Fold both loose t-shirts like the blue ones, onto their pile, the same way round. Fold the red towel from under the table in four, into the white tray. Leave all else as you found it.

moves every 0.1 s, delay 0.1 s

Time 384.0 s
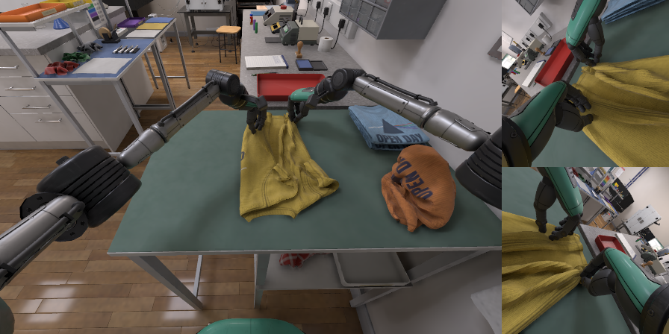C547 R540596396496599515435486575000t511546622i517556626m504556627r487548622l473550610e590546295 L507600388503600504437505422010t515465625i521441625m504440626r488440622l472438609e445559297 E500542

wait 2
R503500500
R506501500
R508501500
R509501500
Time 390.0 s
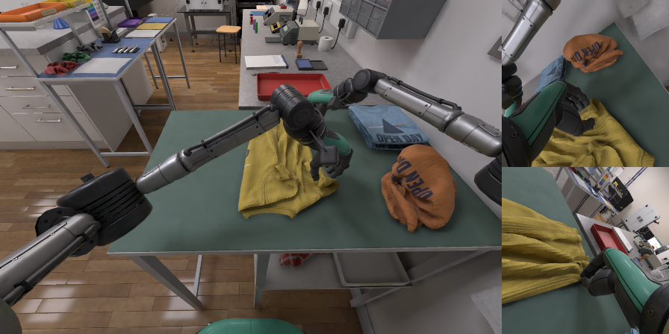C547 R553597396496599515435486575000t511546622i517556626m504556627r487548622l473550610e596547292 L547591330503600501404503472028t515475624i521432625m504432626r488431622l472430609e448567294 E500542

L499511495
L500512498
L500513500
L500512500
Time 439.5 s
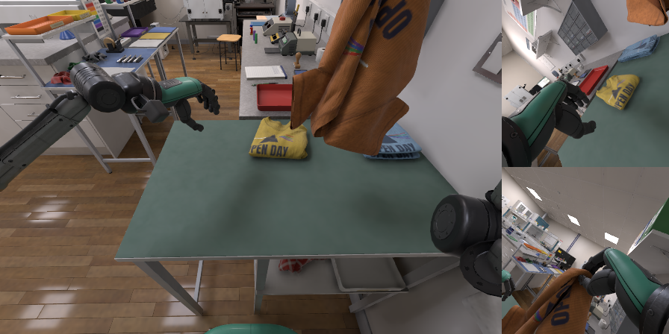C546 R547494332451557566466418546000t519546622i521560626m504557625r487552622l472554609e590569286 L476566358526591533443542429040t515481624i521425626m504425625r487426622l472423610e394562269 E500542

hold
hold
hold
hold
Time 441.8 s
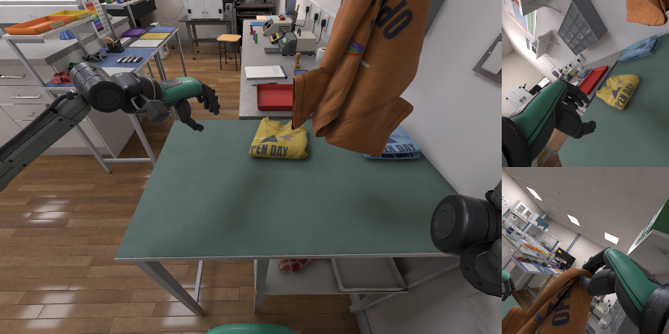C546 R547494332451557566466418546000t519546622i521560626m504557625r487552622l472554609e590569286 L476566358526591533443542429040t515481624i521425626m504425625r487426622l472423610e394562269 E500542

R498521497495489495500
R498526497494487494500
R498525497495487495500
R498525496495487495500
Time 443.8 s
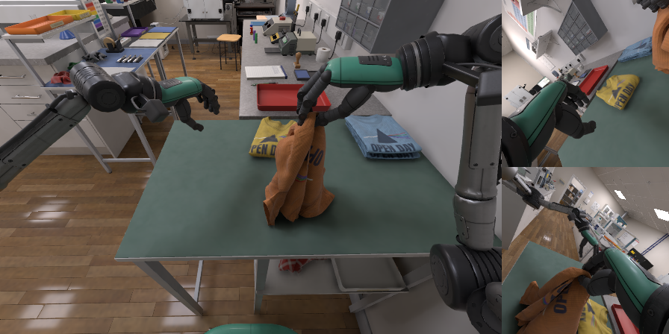C546 R530548327459591512413457526000t519546622i521560626m504557625r487551622l472554609e590583274 L476566358526591533443542429040t515481624i521425626m504425625r487426622l472423610e394562269 E500542

hold
hold
R500499500
hold
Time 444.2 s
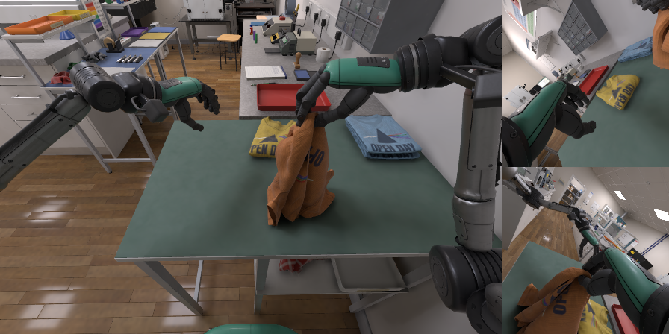C546 R530548327459590512413457526000t519546622i521560626m504557625r487551622l472554609e590583274 L476566358526591533443542429040t515481624i521425626m504425625r487426622l472423610e394562269 E500542

hold
hold
hold
hold
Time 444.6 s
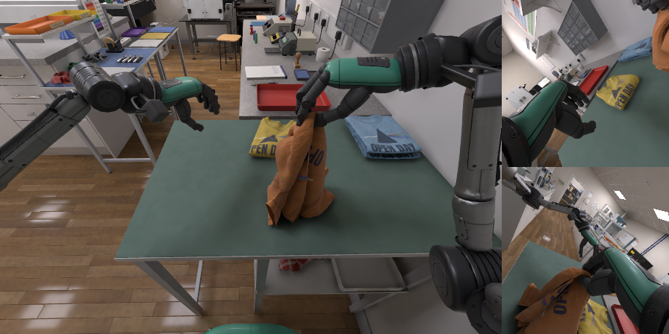C546 R530548327459590512413457526000t519546622i521560626m504557625r487551622l472554609e590583274 L476566358526591533443542429040t515481624i521425626m504425625r487426622l472423610e394562269 E500542

hold
hold
hold
hold
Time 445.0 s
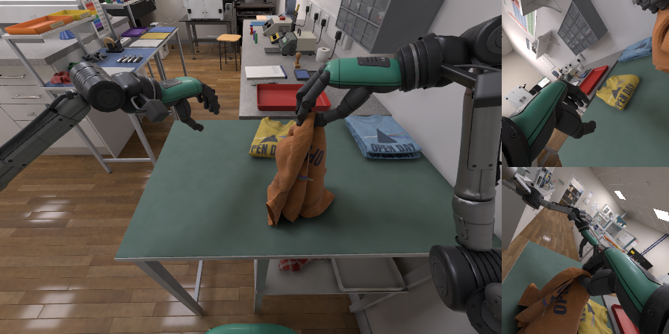C546 R530548327459590512413457526000t519546622i521560626m504557625r487551622l472554609e590583274 L476566358526591533443542429040t515481624i521425626m504425625r487426622l472423610e394562269 E500542

hold
hold
hold
hold
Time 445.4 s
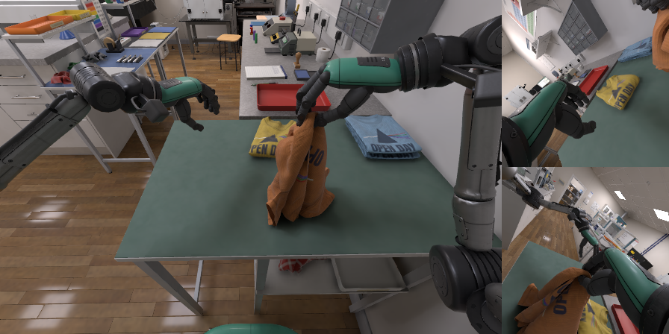C546 R530548327459590512413457526000t519546622i521560626m504557625r487551622l472554609e590583274 L476566358526591533443542429040t515481624i521425626m504425625r487426622l472423610e394562269 E500542

hold
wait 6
R489507500499498498500 L492497502499501501500
R479514501499496497500 L484496503498501502500
R474516502499495496500 L480496504497501502500
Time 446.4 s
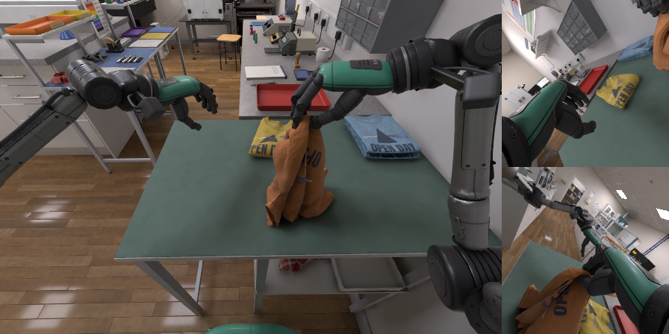C546 R527551327460591511412459525000t519546622i521560626m504557625r487551622l472554609e589583274 L474565359526591532442541429040t515481624i521425626m504425625r487426622l472423610e394562269 E500542

R474516502499495496500 L481496504497502502500
R475516502499496496500 L481495504497502503500
R475517501499496497500 L481496504497502503500
R476518501500497497500e486504502 L479497504497503503500
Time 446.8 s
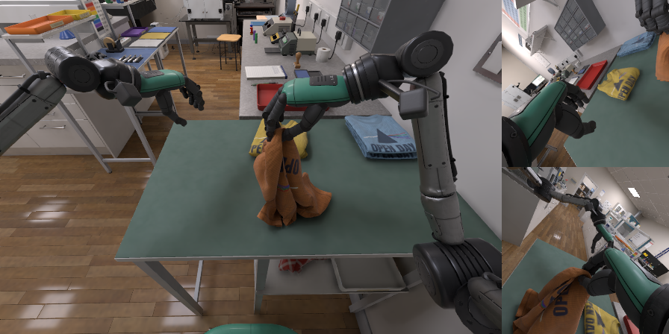C546 R516558328466594506408465519000t519546622i521560626m504557625r487551622l472554609e585584276 L465563360523594527439535429040t515481624i521425626m504425625r487426622l472423610e392559269 E500542

R477519501500498496500 L475497504496504504500
R477520501500498496500 L473497504495504504500
R477520501500498497500 L474498504495504504500
R477520501499499497500 L474497504496505505500
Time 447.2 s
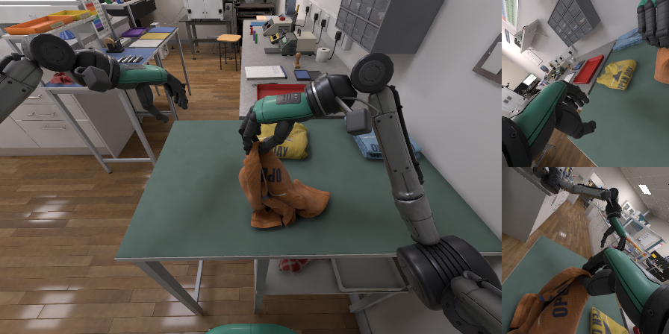C546 R506567329470595505406470516000t519546622i521560626m504557625r487551622l472554609e580585277 L454563362519596519433527431040t515481624i521425626m504425625r487426622l472423610e391556269 E500542

R478519501499499497500 L476497503496504505500
R487511500500499498500 L486498502
R496503500 L496500501499501501500
hold
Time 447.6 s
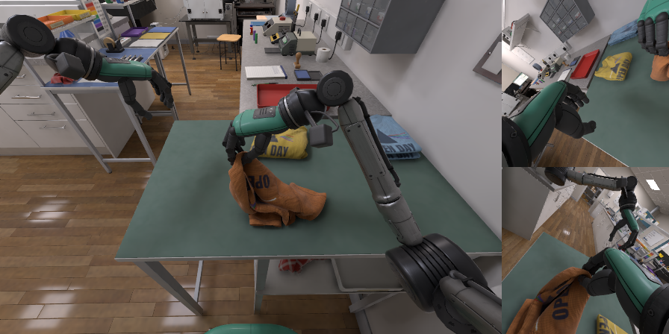C546 R498573329474597503405474514000t519546622i521560626m504557625r487551622l472554609e576586277 L446562363515598514429521433040t515481624i521425626m504425625r487426622l472423610e392554271 E500542

hold
hold
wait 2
L500500500
hold
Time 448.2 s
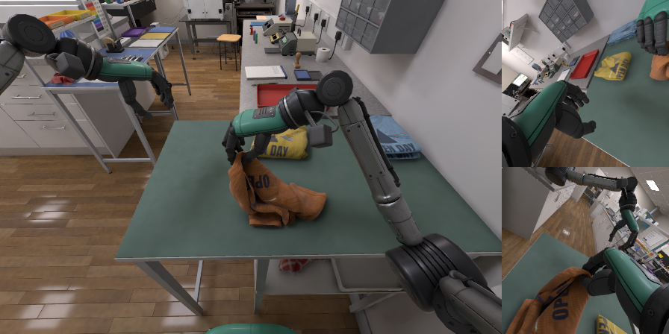C546 R498573329474596504405474514000t519546622i521560626m504557625r487551622l472554609e576586277 L446562363515598514429520433040t515481624i521425626m504425625r487426622l472423610e391554271 E500542

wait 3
R492507500500502499500
R484514501500503499500
R481517501500503499500
R481517501500503499500
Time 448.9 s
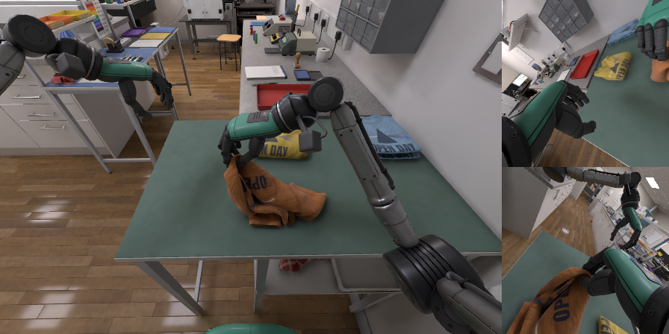C546 R494577329475597504405475517000t519546622i521560626m504557625r487551622l472554609e574587277 L446562363515598514429520433040t515481624i521425626m504425625r487426622l472423610e391554271 E500542

R480517501500503500500
R481516501500503500500e495502498
R482516501500503499500e500498502
R483516501500503498500e499499502
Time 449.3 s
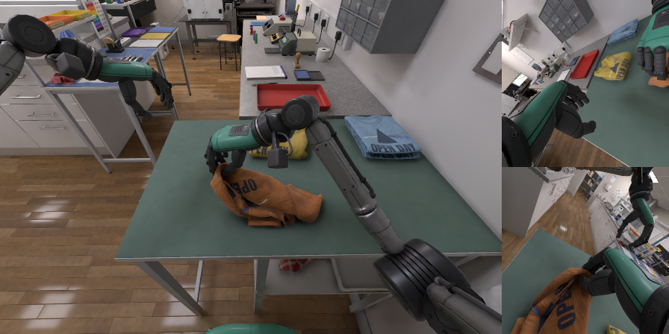C546 R486584330476597505405475521000t519546622i521560626m504557625r487551622l472554609e571589276 L446562363515598514429520433040t515481624i521425626m504425625r487426622l472423610e391554271 E500542

R483516501500503499500e494501500
R483515501500503499500e496499502
R483515501500503499500e499497505
R485515502500503499500e497498503 L500500500
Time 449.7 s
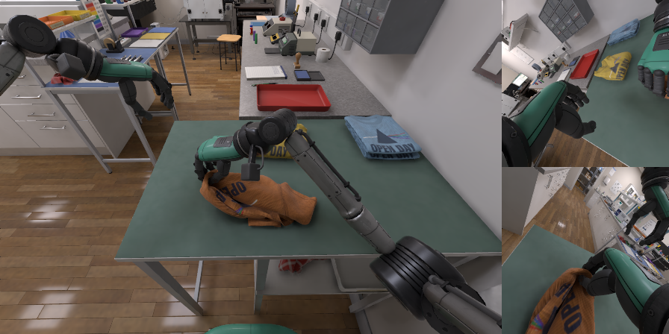C546 R478592331479598505406478526000t519546622i521560626m504557625r487551622l472554609e570588278 L446562363515598514429520433040t515481624i521425626m504425625r487426622l472423610e391554271 E500542

R490509501
hold
hold
hold
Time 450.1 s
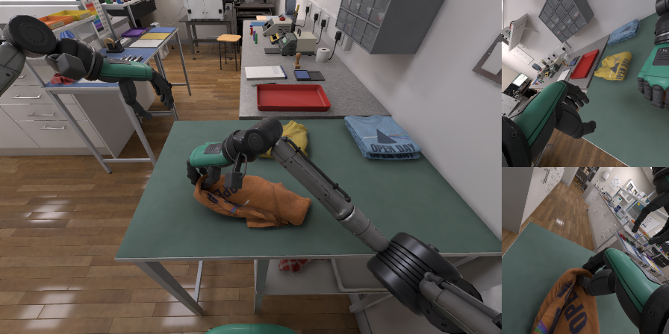C546 R474596331479598506406479528000t519546622i521560626m504557625r487551622l472554609e569588278 L446562363515598514429520433040t515481624i521425626m504425625r487426622l472423610e392554271 E500542

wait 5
Rt499515493i499484494m500496498r500504500l500503500
Rt497497500i500498498m500506500r500511500l499510501
Rt496478502i500511499m500515500r500521500l500518501
Rt496474503i500514499m500516500r501516500l500515500
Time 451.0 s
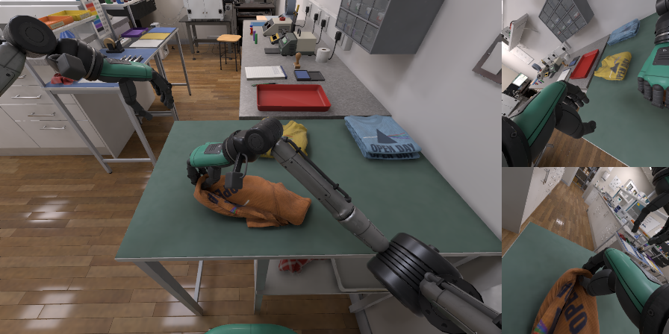C546 R475595331479598506406479528000t519545622i521560626m504559625r487556622l472557610e569588278 L446562363515598514429520433040t515481624i521425626m504425625r487426622l472423610e391554271 E500542

Rt497476502i500514500l501508500
Rt499489500i500506500r500505500l501507499
Rt500497500m500501500
Rt500501500
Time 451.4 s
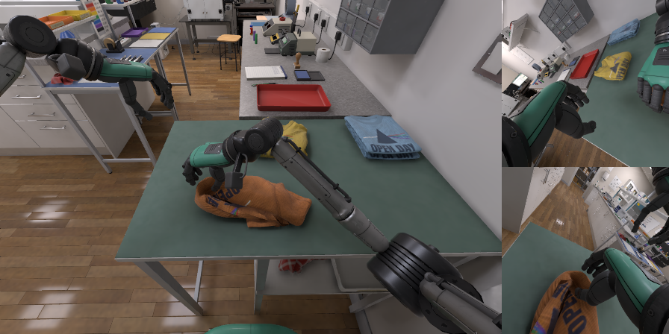C546 R475595331479598506406479528041t515518624i521575625m504575625r488572622l472573610e569588278 L446562363515598514429520433040t515481624i521425626m504425625r487426622l472423610e391554271 E500542

hold
hold
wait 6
R501491500e503495506
R501480500e507487513
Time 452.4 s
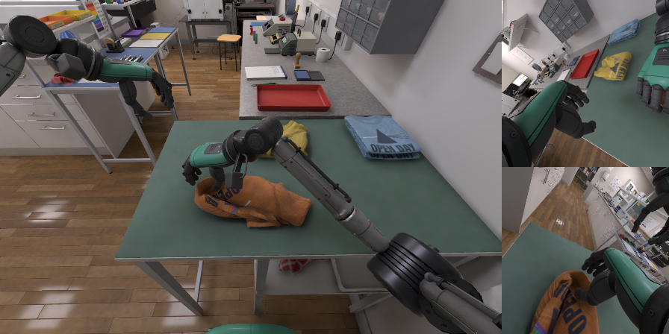C546 R475595331479598506406479528040t515519624i521575625m504575625r487574622l473577609e569588278 L446562363515598514429520433040t515481624i521425626m504425625r487426622l472423610e391554271 E500542

R501474500e505485515
R501472500500501500500t500499500i500501500m500501500r500502500l500502500e501487512
R511473502500505500500t500497500i500502500m500502500r500503500l500503500
R524473505501509501500
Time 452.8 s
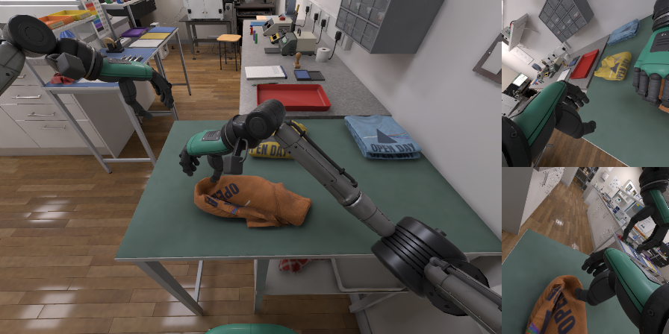C546 R475585331480598506406479528040t515519624i521575625m504575625r487575622l473577609e570582283 L446562363515598514429520433040t515481624i521425626m504425625r487426622l472423610e391554271 E500542

R533476508501512502500
R534476508501513502500
R533475508501513502500
R533475508501513502500
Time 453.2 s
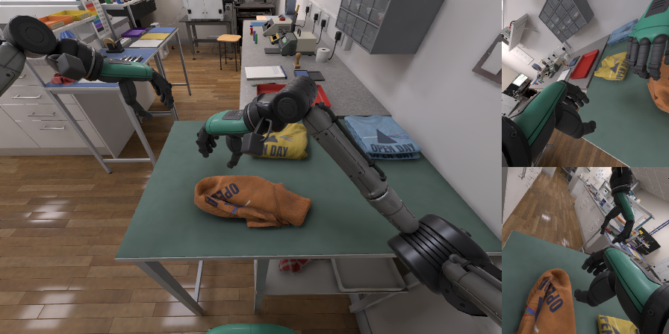C546 R489573335478597512414476545045t515517624i521576625m504577625r487577622l473579609e580580282 L446562363515598514429520433040t515481624i521425626m504425625r487426622l472423610e391554271 E500542

R536483510501514502500
R540493512501514501500
R542499513501515501500
R542500514501515501500
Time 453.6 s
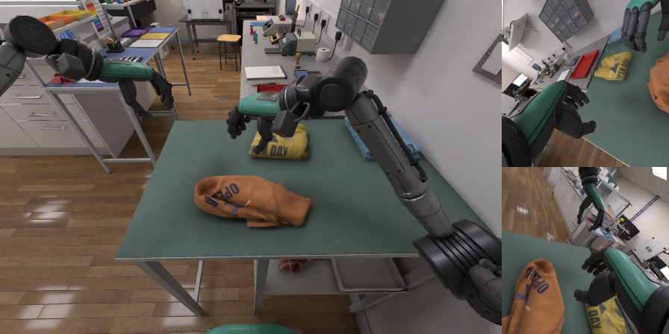C546 R503567339479596517424473560045t515517624i521576625m504577625r487577622l473579609e587579279 L446562363515598514429521433040t515481624i521425626m504425625r487426622l472423610e392554271 E500542

R541500514501515501500
R541500515501516500500
R542500514501516500500
R541500514501515501500
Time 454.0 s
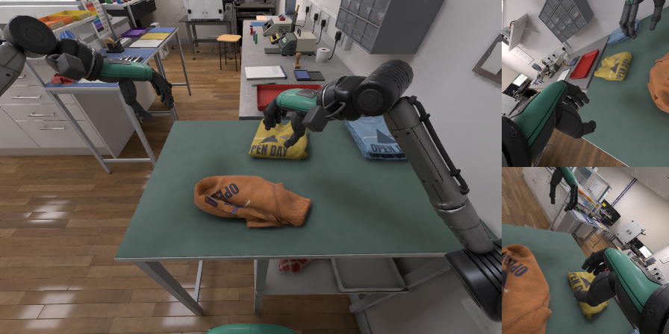C546 R522567345482596523441470575045t515517624i521576625m504577625r487577622l473579609e596580272 L446562363515598514429521433040t515481624i521425626m504425625r487426622l472423610e391554271 E500542

R529500510501510501500
R512500504501504500500
hold
hold
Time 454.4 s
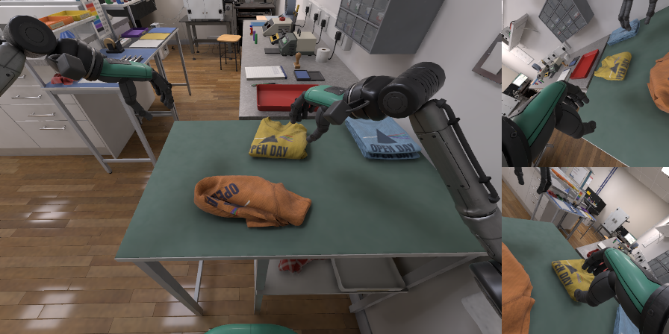C546 R534567350484595527454468583045t515517624i521576625m504577625r487577622l473579609e601579268 L446562363515598514429520433040t515481624i521425626m504425625r487426622l472423610e391554271 E500542

hold
R502505504500506500500t500499500i500501500m500501500r500501500l500501500 L516507500501502499500r500499500
R504511508501511500500t500498500i500503500m500503500r500503500l500502500 L531515500501503498500t500501500i500499500m500499500l500499500
R505513509501513500500l500502500 L537519500501504498500e509509507
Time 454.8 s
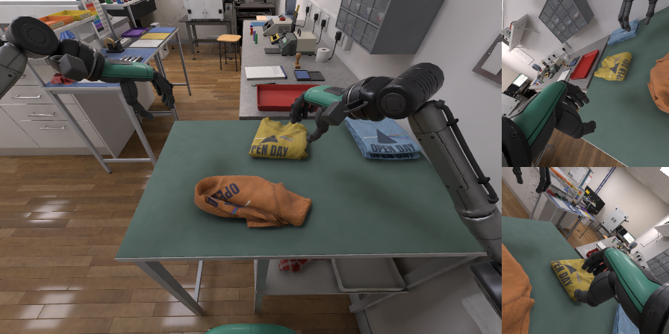C546 R535569351486595528459468585046t515516624i521577625m504577625r487578622l473580609e600581268 L451565363516598514427522435040t515481624i521425626m504425625r487425622l472423610e393556272 E500542

R505512509501513500500 L537518500502504498500
R505512509501513500500 L537517500502504498500
R505513509502513500500 L537518500502504498500
R504513509502513500500 L537518500502504498500
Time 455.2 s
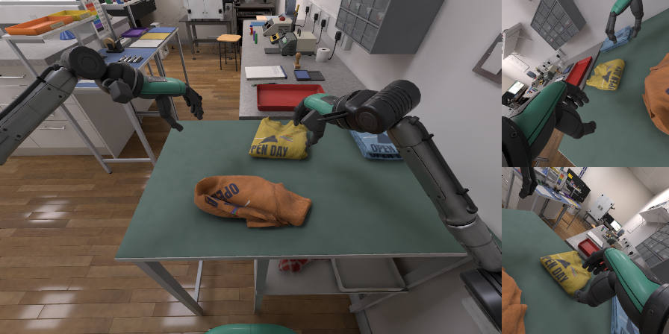C546 R537574355492594532476467591049t515515624i521579625m504580625r487580622l472582609e598584266 L467573363520597515424525440042t515481624i521425626m504425625r487425622l472422610e399560276 E500542

R504513510501513500500 L536519501502504498500
R501515510501514500500 L535520503501504498500
R497517510502514500500 L535521504501503499500
R496517510502514500500 L535523505501503499500
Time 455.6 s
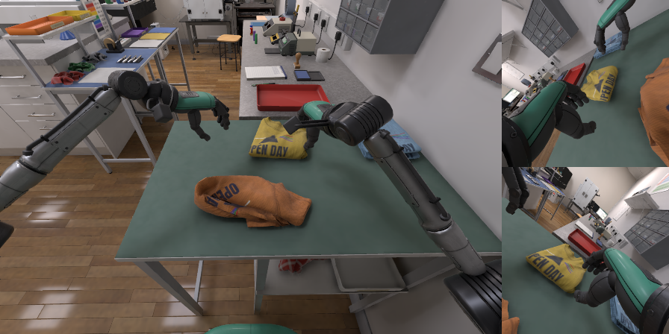C546 R538581360498594535496465594049t515515624i521579625m504580625r487580622l472582609e592587267 L483581364523596516422528445042t515481624i521425626m504425625r487425622l472422610e407566280 E500542

R496517510502514500500 L535523505501503498500
R496517510502513499500 L535523505501503498500
R496518510501512499500 L532522505502502499500
R497520507501508500500 L521520504501501499500
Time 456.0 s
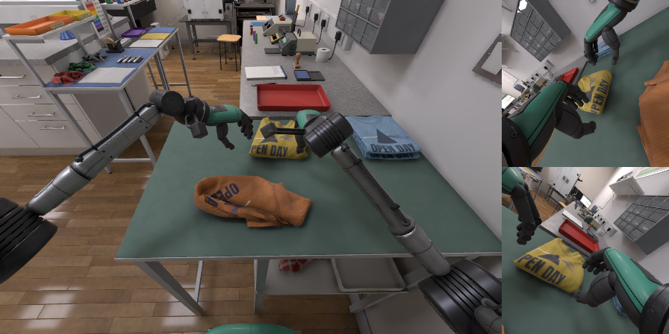C546 R537589365506593537515463592049t515515624i521579625m504580625r487580622l472582609e584590268 L499592367526595516420530449042t515481624i521425626m504425625r487425622l472422610e417571284 E500542

R498522503 L510519502
R498523501 L505518502
R499521501 L504517502
R499516501 L502513501
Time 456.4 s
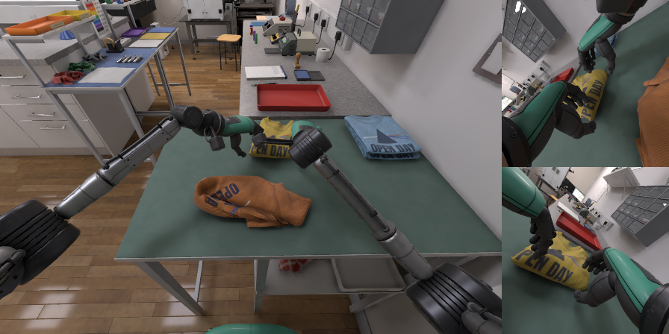C546 R536597366507593537519462591049t515515624i521579625m504580625r487580622l472582609e582592266 L503599368526595516420531449042t515481624i521425626m504425625r487425622l472422610e420573284 E500542

R500510501 L501509500
R500508500 L500507500
R500508499 L500506500
hold
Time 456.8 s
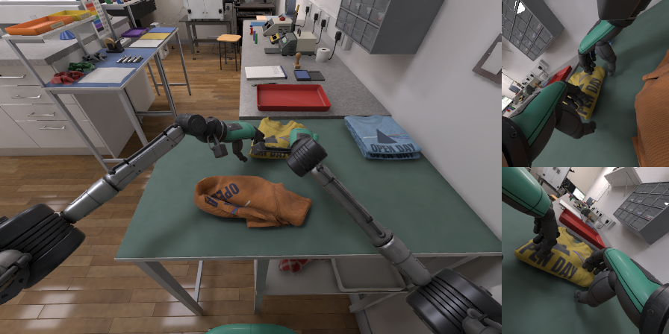C546 R536603367507593537519462591049t515515624i521579625m504580625r487580622l472582609e582593264 L504604368526595516420531449042t515481624i521425626m504425625r487425622l472422610e421575283 E500542

hold
hold
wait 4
R500500501t500502500i500499500r500495500l500496500 L500501500t500498500i500502500r500504500l500504500
R500501501t501507500i500497500m500498500r500494500l500495500 L501502500t500493499i500505499m500502500r500506500l500507500
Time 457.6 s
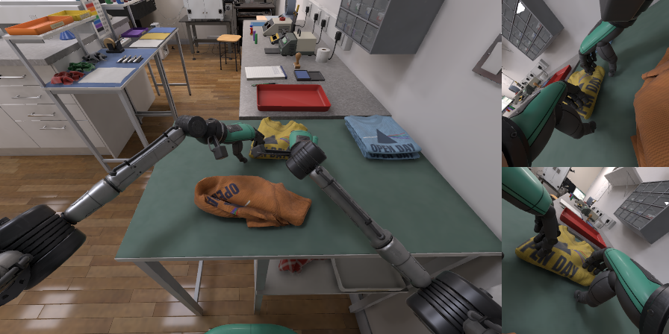C546 R536604367507593537519462591049t515515624i521579625m504580625r487579622l472581609e582593264 L504605369526595516420531449041t515481624i521425626m504425625r487425622l472423610e421575283 E500542

R500501501t500502500i500498500r500498500l500499500 Lt500496500i500505500m500505500r500503500l500503500
R500501501t500504500i500495500m500495500r500495499l500496500 L501501501t500494499i500504499m500502500r500503500l500504500
R500501501t500504500i500495500m500495500l500496500 Lt500500501i500501500m500501500l500502500
R500501501t500504500i500495500m500495500r500494500 L501500500t500497500i500505500m500505500r500504500l500504500
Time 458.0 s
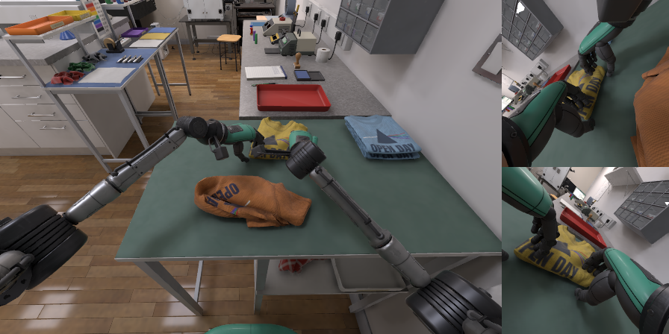C546 R536604367507593537519462591041t515519624i521575625m504576625r487574622l472576609e582593264 L504606369526595516420531449031t515475624i521430625m504428625r487430622l472428610e422575283 E500542

R500501501t500504500i500495500m500495500l500496500 L501500500t500497500i500504500m500505500
R500501501t500504500i500495500m500495500r500495500l500495500 L501501500t500496500i500505500m500505500r500505500l500504500
R500501501t500504500i500495500m500495500l500495500 L501501501t500496500i500504500m500505500r500503500
R500501501t500504500i500495500m500495500r500495500l500495500 Lt500496499m500502499r500504500l500505500
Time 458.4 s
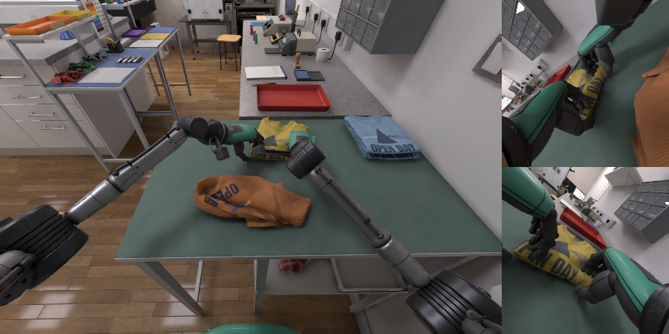C546 R536605368507593537519462591030t515525624i521569625m504570625r487568622l472571609e582593264 L504606369526595516420531449024t515472624i521434625m504433625r487435622l472432610e422575284 E500542

R501501502t500504500i500495500m500495500r500496500l500495500 L501500500t500499500m500502500
Rt500504500i500495500m500495500r500495500l500495500 L501500500t500497500i500505500m500505500r500504500l501504500
R500501501t500504500i500495500m500495500r500496500l500496500 L502501501m500504501
R500502501t500504500i500495500m500495500r500495500l500495500 Lt500497500i500505500m500505500r500505500l500504500
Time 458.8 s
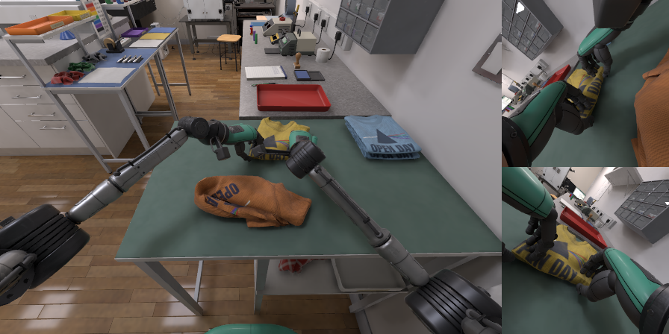C546 R536605368507593537519462591019t515529624i521563625m504564625r487562622l472564609e582593265 L505606369526595516420531449016t515469624i521438626m504437625r487439622l472437610e422575284 E500542

R500501502t500504500i500494500m500495500r500496500 L502500501t500497501i500504500m500506500
R500500503t500505500i500494500m500495500r500495500l500494500 L503500502t500497501i500506500m500506500r500505500l500505500
R501500504t500505500i500494500m500495500r500495500l500494500 L503500502t500496500i500506500m500506500r500506500l500506500
R501501504t500506500i500493500m500495500r500495500l500494500 L503500502t500494500i500506500m500506500r500506500l500506500
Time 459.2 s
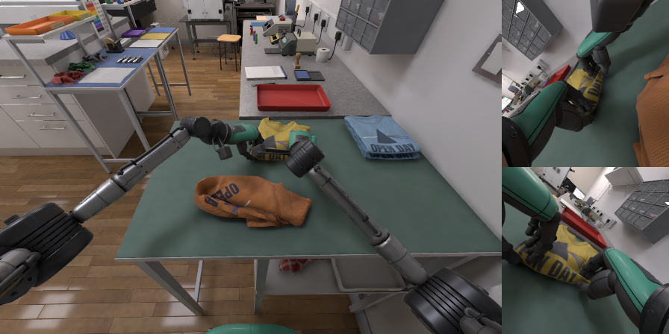C546 R537606370507593537519462591009t515533625i521557626m504558626r487556622l472557609e581593265 L506606370526595516420531449006t515465625i521445626m504444626r487445622l472443610e424575285 E500542

Rt500507499i500493499m500494499r500495500l501494500 Lt500493499i500507499m500507499r500506500l500506499
Rt500508499i500491498m500494499r500494500l501494500 Lt500493499i500507498m500507499r500506499l500506499
Rt500504499m500494500r500494500 Lt500492499m501507499
R500501501
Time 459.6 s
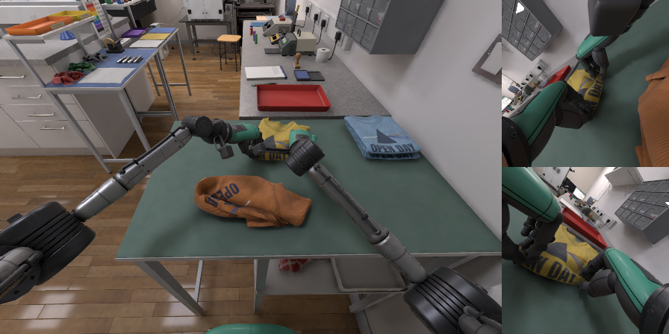C546 R537606370507593537519462591003t515534626i522552626m504553626r487550622l472551610e581593266 L507606370526595516420531449000t515461625i521450625m503448627r487452622l472450609e424575285 E500542

Ri499497499m500494499
Rt502519494i498492497m500496497 Lt501485495i499506498m500507497
Rt503531489i498486494m501494496 Lt502474488i498512495m501510494
Rt505538483i498481491m501492494 Lt504466483i498516492m501513493
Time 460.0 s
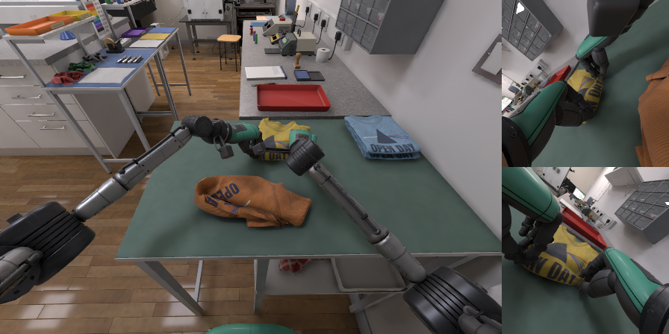C546 R537605370507593537519462591001t514534625i521550625m504551626r487547622l473549609e581593266 L507606370526595517420531449000t515459625i520451625m504449627r487453621l472451609e424575285 E500542

Rt505537483m501491495 Li499517492
hold
Lt505469484i499518492
R500500500 L500500501
R500497501 L500497501
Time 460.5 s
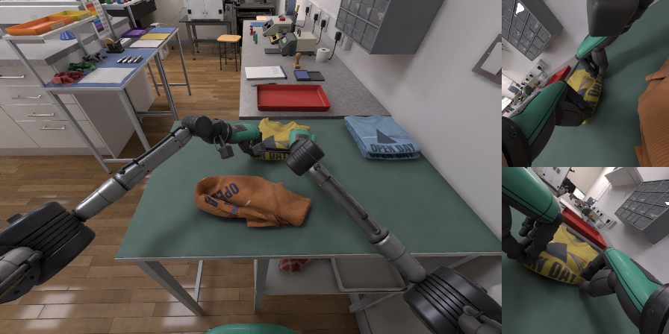C546 R537605370507593537519462591001t514536625i520551626m504552626r487547622l473549609e581593266 L507606370526595516420531449000t514456624i521450625m501449627r487453621l472451609e424575285 E500542

R501494501 L500493501
R500491501 L499491501e496494503
R500490501 L500490501
R500490501 L500490501
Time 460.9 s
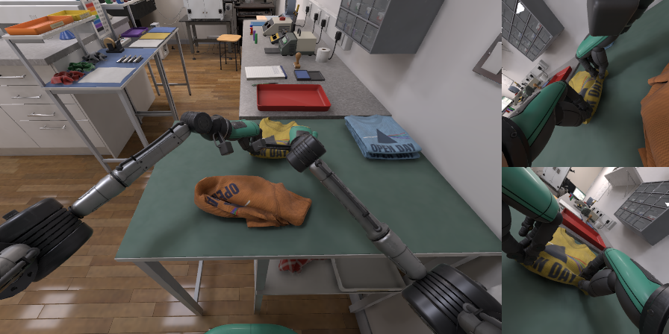C546 R537602370507593537519462591000t514536625i520551626m504552626r487547622l473549609e581592266 L507603370526595516420531449000t514456624i521450625m501449627r487453621l472451609e424574285 E500542

R500492500 L500492500
R500495500
L500498500
hold
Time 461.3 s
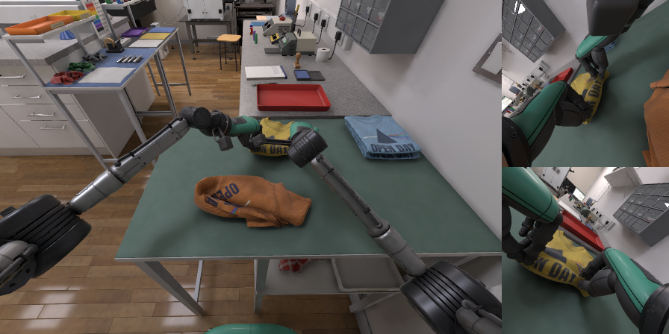C546 R537600371507593537519462591000t514536625i520551626m504552626r487547622l473549609e581592268 L507601371526595516420531449000t514456624i521450625m501449627r487453621l472451609e423572286 E500542

hold
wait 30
R501493501 L500493501501500499500
R501487502501500499500 L500487503
R500484503502500499500 L500484504501500498500
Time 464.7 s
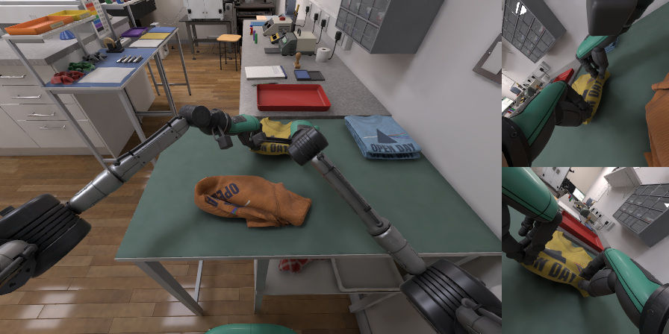C546 R537598371507593537519462591000t514536625i520551626m504552626r487547622l473549609e581591268 L507599371527595517420532449000t514456624i521450625m501449627r487453621l472451609e423572286 E500542

R500484503502500500500 L501484504501500498500
R501484503502500500500 L501485503502500498500
R501485503e502495507 L501485503
R500485503502500499500e502494507 L500484503501500498500
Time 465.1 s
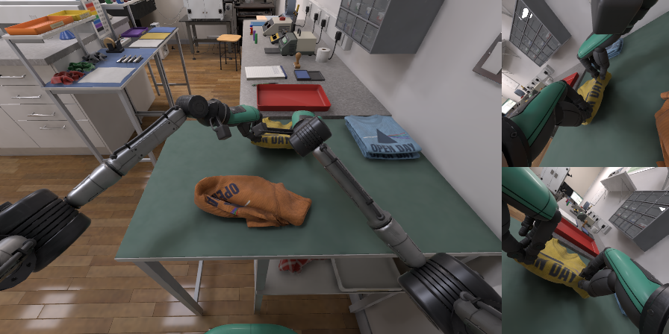C546 R537591373508591540519459589000t514536625i520552626m504552626r487547622l473549609e580590270 L507592373530594519421535450000t514456624i521450625m501449627r487453621l472451609e423570288 E500542

R500486502 L500485503501500498500
R500490501501500500500 L500491502
hold
hold
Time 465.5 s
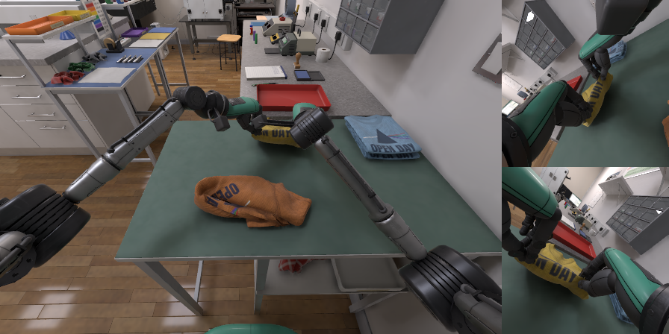C546 R537586374509591542519458589000t514536625i520552626m504552626r487547622l473549609e581588273 L507587374531593520421537451000t514456624i521450625m501449627r487453621l472451609e424569289 E500542

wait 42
R501498500 L500498500
R501491503502499500500 L500491503501500498500
R501484507504499499500 L501483507502499496500
R501481508504499499500 L501480508503499496500
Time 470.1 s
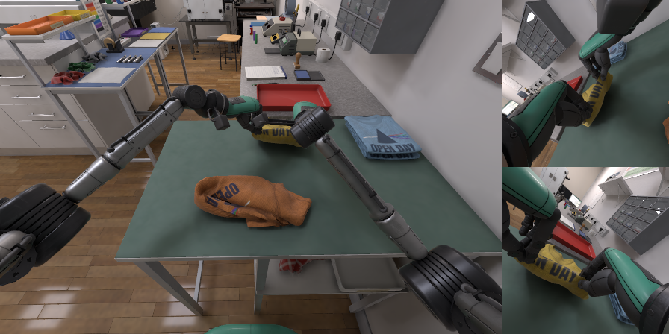C546 R537584375508590543518456588000t514536625i520552626m504552626r487547622l473549609e581587274 L507585375533592521422539451000t514456624i521450625m501449627r487453621l472451609e424568289 E500542

R501480508504499499500 L501480508503499496500
R502480508504499499500 L501480508503499496500
R502480508504499500500 L501480508503499496500
R502480508504499500500 L501480508502498496500
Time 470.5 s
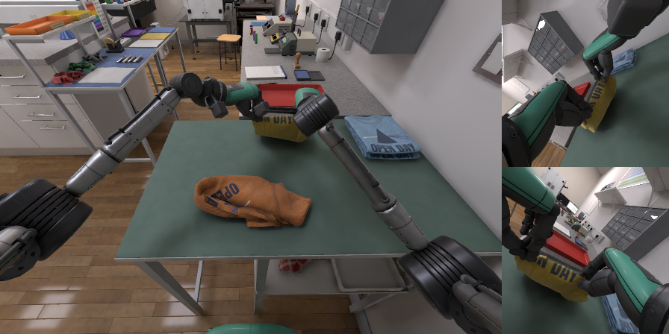C546 R538575378509587549516450585000t514536625i520552626m504552626r487547622l473549609e581585277 L508576379538589525426546451000t514456624i521450625m501449627r487453621l472451609e425567291 E500542

R502480509504499499500 L501479508502498496500
R502479512505498499500 L502479511503498496500
R503478514505497499500 L503478513504498496500
R504478515505497499500 L504477514504498495500
